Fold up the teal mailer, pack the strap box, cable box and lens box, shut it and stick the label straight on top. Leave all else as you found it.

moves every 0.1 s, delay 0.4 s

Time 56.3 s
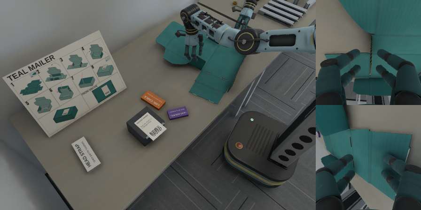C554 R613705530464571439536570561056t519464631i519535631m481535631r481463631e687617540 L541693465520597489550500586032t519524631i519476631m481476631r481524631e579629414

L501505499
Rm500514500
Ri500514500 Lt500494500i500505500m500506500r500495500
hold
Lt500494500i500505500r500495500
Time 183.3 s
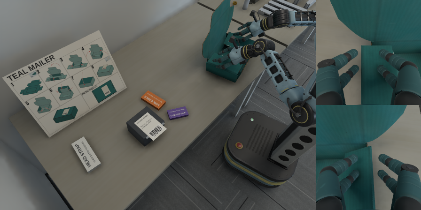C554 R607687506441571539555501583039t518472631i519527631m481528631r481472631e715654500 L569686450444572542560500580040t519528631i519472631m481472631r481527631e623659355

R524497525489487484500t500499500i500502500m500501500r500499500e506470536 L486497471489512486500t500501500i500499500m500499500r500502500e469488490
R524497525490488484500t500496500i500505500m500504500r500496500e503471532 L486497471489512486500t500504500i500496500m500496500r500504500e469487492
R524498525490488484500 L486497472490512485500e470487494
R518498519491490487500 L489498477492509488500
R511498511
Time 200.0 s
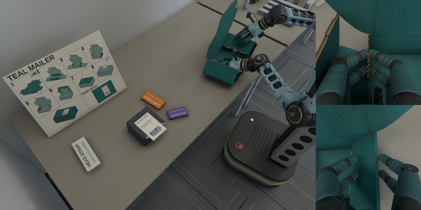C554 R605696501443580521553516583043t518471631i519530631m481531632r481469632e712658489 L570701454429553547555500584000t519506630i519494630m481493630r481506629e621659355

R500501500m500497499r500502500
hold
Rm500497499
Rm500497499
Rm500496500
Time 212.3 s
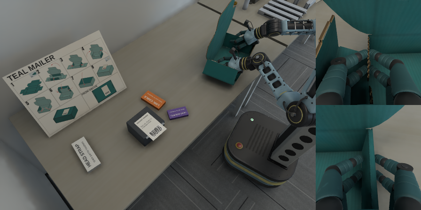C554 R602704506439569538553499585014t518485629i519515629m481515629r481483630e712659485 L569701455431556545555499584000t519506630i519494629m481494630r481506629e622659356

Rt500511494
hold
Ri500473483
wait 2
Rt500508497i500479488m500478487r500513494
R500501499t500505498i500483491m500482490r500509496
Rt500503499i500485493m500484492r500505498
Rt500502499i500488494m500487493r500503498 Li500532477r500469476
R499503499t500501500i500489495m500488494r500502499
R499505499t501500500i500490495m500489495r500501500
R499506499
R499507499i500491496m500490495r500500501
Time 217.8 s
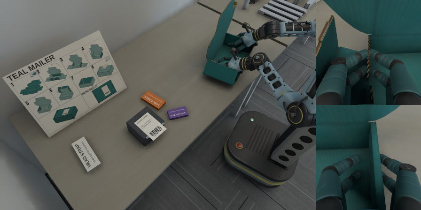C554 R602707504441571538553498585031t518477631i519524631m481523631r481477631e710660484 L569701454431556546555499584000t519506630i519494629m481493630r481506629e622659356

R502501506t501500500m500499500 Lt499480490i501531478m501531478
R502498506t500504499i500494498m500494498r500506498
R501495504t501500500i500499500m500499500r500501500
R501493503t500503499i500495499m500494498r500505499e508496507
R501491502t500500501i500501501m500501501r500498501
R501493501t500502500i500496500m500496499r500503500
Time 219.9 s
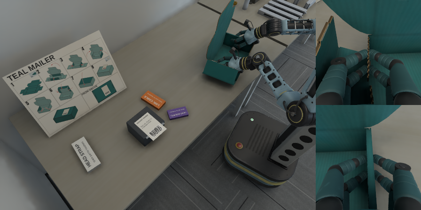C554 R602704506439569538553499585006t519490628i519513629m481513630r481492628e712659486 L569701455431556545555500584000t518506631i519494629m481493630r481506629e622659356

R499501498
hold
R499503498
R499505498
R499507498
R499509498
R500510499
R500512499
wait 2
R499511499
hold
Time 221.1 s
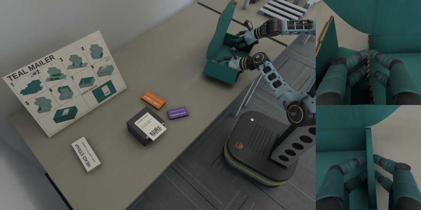C554 R602705506439570538553499585006t519490628i519513629m481514630r481492628e711659485 L569701455431556545555500584000t518506631i519494629m481493630r481506629e622659356

hold
Lt500489495i500517491m500517491r500482489
Lt500501500i500501500m500499500r500499500
L498503499t500502500i500498500m500498500r500502500
Lt500504500i500497500m500497500r500504500
hold
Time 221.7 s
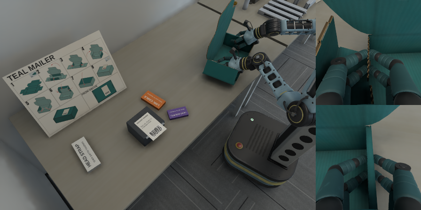C554 R602705506441571538553499585006t519490628i519513629m481514630r481492627e711659486 L569701455431556545555500584000t518506631i519493630m481493630r481506629e622659356

hold
L498500501t500502500
Lt500502500i500498500m500499500r500501501
Lt500504500i500495501m500496501r500504501
Lm500495501r500504501
L499500500t500503500r500504501
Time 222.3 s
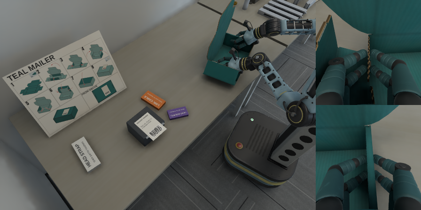C554 R602705506440571538553499585006t519490628i519513629m481514630r481492627e711659486 L569702454431557545554500584005t519511631i519490630m481490630r481510630e622659356

hold
Lt500503500i500496500m500496500r500504500
Lm500497500
hold
Lr500501500
Lt500503500i500497500m500497500r500503500
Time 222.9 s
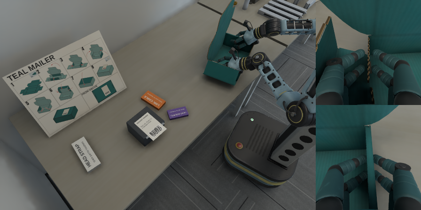C554 R602705506440571537553499585006t519490628i519513629m481514630r481492627e711659486 L569701454431557545554500584014t519516631i519485631m481485631r481515631e622659356

L499500501
hold
hold
L499500500t500503500i500496500m500497500r500503500
Li500495500
hold
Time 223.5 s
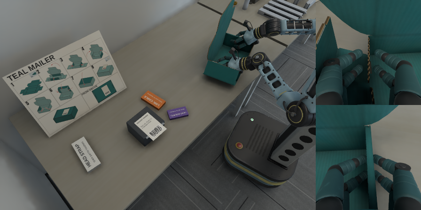C554 R602705506440571537552499585006t519490628i519513629m481514630r481492627e711659486 L569701454431557545554500584024t519520631i519480631m481480631r481520631e622659356

hold
Lt500502500i500495500m500497500r500503500
Lt500502500
L500494500
L500483500
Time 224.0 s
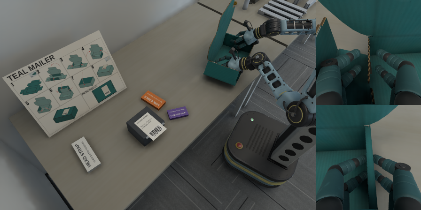C554 R602705506440571537552499585006t519490628i519512629m481514629r481492628e711659486 L569701454431557545554500584031t519523631i519476631m481477631r481523631e621659356

L502473499
L503467498i500500501
L505464497e497498494
L505463496i500501500
L504467495501501497500t500501500m500499500r500501500
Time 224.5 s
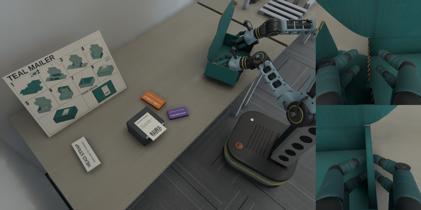C554 R602705506440571537552499585006t519490628i519512629m481513629r481492628e711659486 L569698454431557545554500584037t519525631i519472631m481475631r481525631e622659355

L501475493502502492500
L499483493503503487500t500502500m500498500r500502500
L497489493505504483500t500502500i500499500
L496492494505504480500t500503500i500498500m500497500r500503500
L496494493506505479500
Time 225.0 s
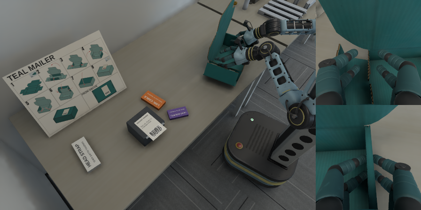C554 R602705506440571537552499585006t519490628i519512629m481513629r481492628e711659486 L572683452433559546555498583037t519526631i519473631m481474631r481526631e620658352

L495494493506505479500t500502500i500497500m500497500r500503500e478489486
L495495493506505479500i500498500e478487485
L495495493505505478500t500502500i500497500m500497500r500503500
L496496492505505478500t500502500i500498500r500502500
L495497492505505478500t500503500i500497500m500497500r500503500
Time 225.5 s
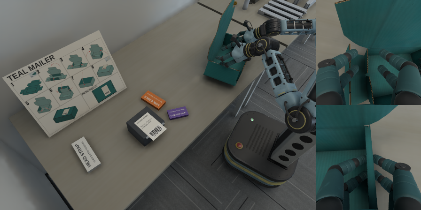C554 R602705506440571537552499585006t519490628i519512629m481513629r481492628e711659486 L571678449453570554557477579041t519529631i519472631m481472631r481529631e614654346

L495499493506505479500i500498500m500497500r500502500
L495500493506504479500t500503500i500497500m500496500r500503500
L495500493506504479500r500502500
L495504491507505479500t500502500i500497500m500496500r500502500
L493510488509507480500i500498500m500496500
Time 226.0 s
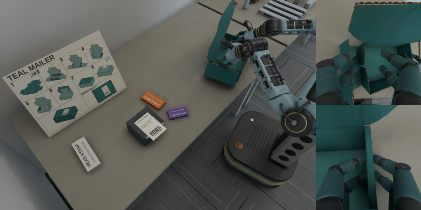C554 R602705506440571537552499585006t519490628i519512629m481513629r481492628e711659486 L570676445481576562551454572047t519532631i519468631m481469631r481532631e606649341

L491518485511508482500t500502500i500498500m500495500r500502500
L490526483513507483500m500495500r500502500
L490532483513507484500t500502500i500498500m500495500r500503500
L490535483514507484500i500498500m500495500
L492528487511506487500
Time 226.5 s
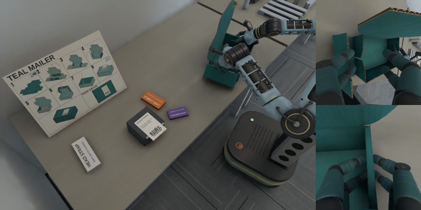C554 R602705506440571537552499585006t519490628i519512629m481513629r481492628e711659486 L569678441510570571539432562053t519535631i519465631m481465631r481534631e604646338

L496519494507504492500t500501500m500494500
hold
Lm500499500
L500501501m500501500
hold
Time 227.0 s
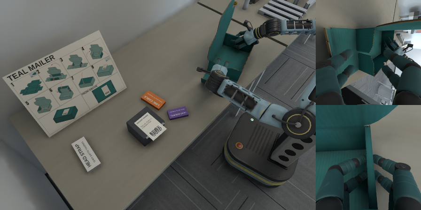C554 R602705506440571537552499585006t519490628i519512629m481514629r481492628e711659486 L565690434531551580527415544057t519537631i519463631m481461631r481537631e605649342

L500499501m500502500
L502493506
L505486511m500502500
L507481515
L507478516
L507478516
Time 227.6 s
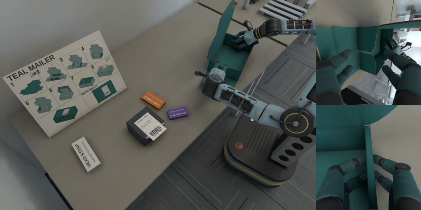C554 R602705506440571537552499585006t519490628i519512629m481514629r481492628e711659486 L565691434533550580526414543058t519537631i519463631m481461631r481537631e605649342

L507477515
L507477514
L506476513
L505476512
L505475512
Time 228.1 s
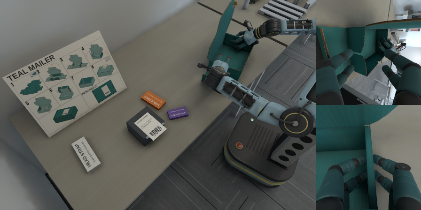C554 R602705506440571537552499585006t519490628i519512629m481513629r481492628e711659486 L568682439533550580527414543058t519537631i519463631m481462631r481537631e604648342

L506475512
L505476511
L503483508
hold
hold
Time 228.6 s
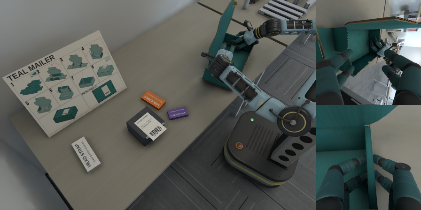C554 R602705506440571537552499585006t519490628i519512629m481513629r481492628e711659486 L571672445533550580526414543058t519537631i519463631m481462631r481537631e601647342

hold
hold
hold
hold
hold
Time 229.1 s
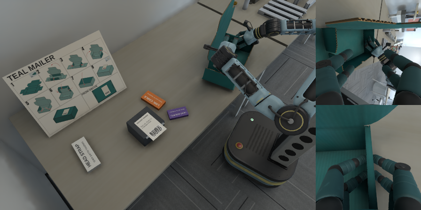C554 R602705506440571537552499585006t519490628i519512629m481513629r481492628e711659486 L572666447533550580526414543058t519537631i519463631m481462631r481537631e600647343

L499501502
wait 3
L494512485500499500500
L488524468500499499500
L484534456
L483537453499499498500
L483538454
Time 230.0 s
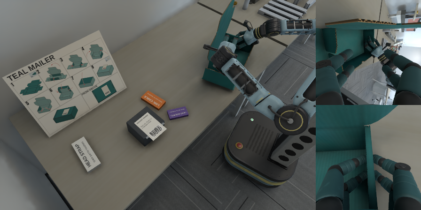C554 R602705506440571537552499585006t519490628i519512629m481513629r481492628e711659486 L572667446533550580526414543058t519537631i519463631m481462631r481537631e600647342

L484540458499498498500
L488542469501499498500
L493544481502499498500
L497546492504500498500
L499544498504500498500
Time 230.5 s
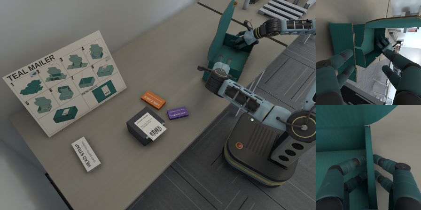C554 R602705506440571537552499585006t519490628i519512629m481513629r481492628e711659486 L565682426532549581524413544058t519537631i519463631m481462631r481537631e606645335

L500531501
L500516502
hold
hold
hold
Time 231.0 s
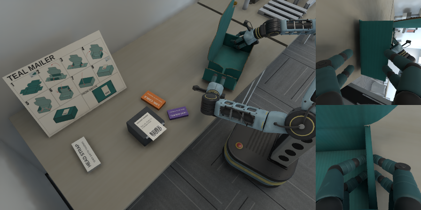C554 R602705506440571537552499585006t519490628i519512629m481513629r481492628e711659486 L563700421534543584520410538058t519537631i519463631m481462631r481537631e607650342

L503502510
L506503521500501500500
L509503528
L509502530
L510500528500501500500
L510498526
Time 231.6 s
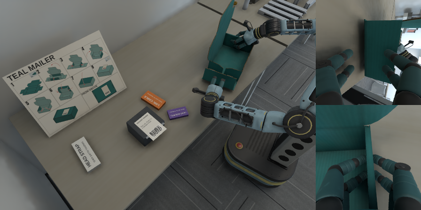C554 R602705506440571537552499585006t519490628i519512629m481513629r481492628e711659486 L564702423534544583521410539058t519537631i519463631m481462631r481537631e607651343

L510494522499500500500
L509490519499498501500t500499500i500502500m500502500r500498500
L509485517497496504500i500501500m500501500r500499500
L508482515495494507500m500501500r500499500
L509483516491493510500t500495500i500507500m500507500r500493500
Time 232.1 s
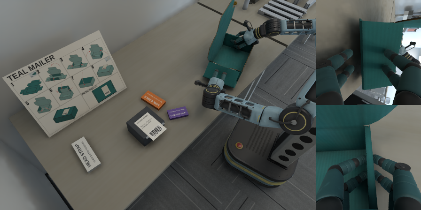C554 R602705506440571537552499585006t519490628i519512629m481513629r481492628e711659486 L568702434535543583521410538058t519537631i519463631m481462631r481537631e608653347

L509486517488492512500t500492500i500512499m500512499r500488499
L509489518485492514500t500490499i500515498m500515498r500485498
L508492518485492515500t500502500i500498500m500499500r500503500
L508494518485493516500m500494501
L508495517485493517500t500505501m500493501r500508501
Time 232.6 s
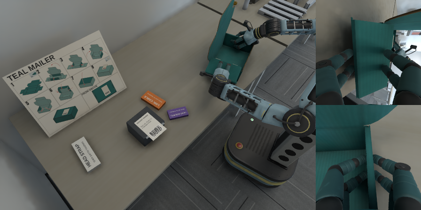C554 R602705506440571537552499585006t519490628i519512629m481513629r481492628e711659486 L572696441525553581526416547052t519534631i519466631m481465631r481533631e610651343

L508497516485493518500m500496500
L508498516486493518500m500499500
L508500516486493518500m500501500
L507501515487494519500t500499500i500501500m500501500r500499500
L505504512488494520500t500495499i500507499m500507499r500493499
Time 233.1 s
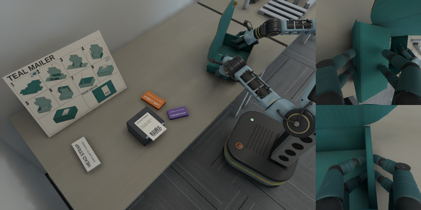C554 R602705506440571537552499585006t519490628i519512629m481513629r481492628e711659486 L575693448501573568537437568051t519534631i519467631m481464631r481533631e611653345

L503506508488495521500t500490498i500515498m500516498r500485498
L502509505487496520500t500483496i500526493m500527494r500475493
L501510504487497519500t500482494i500528490m500530491r500472490
L500508503491498513500t500506502i500491502m500498501r500509502
Li500482505m500493503r500519505
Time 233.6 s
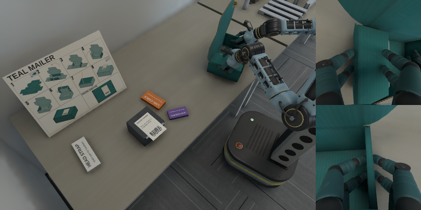C554 R602705506440571537552499585006t519490628i519512629m481513629r481492628e711659486 L578693453473581552544463581046t519531631i519468631m481464631r481530631e617658354

Li500478505m500491503r500524506
Li500484502m500494501r500517502
L499502500499500500500i500497501r500510501
Li500503500r500501500
Li500506499m500502500r500494499
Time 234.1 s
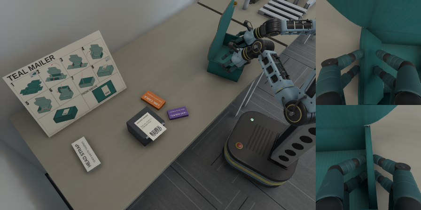C554 R602705506440571537552499585006t519490628i519512629m481513629r481492628e711659486 L578695454454579540547483587037t519527631i519474631m481471631r481526631e621660359

Li500504499m500503500r500492499
L499503501498500502500t500496499i500506499m500505499r500497499
L499505501496500505500t500488497i500517496m500517496r500487497
L498507501495500508500t500482494i500526492m500526492r500477494
L497507501495499508500t500478491i500534485m500535486r500467488
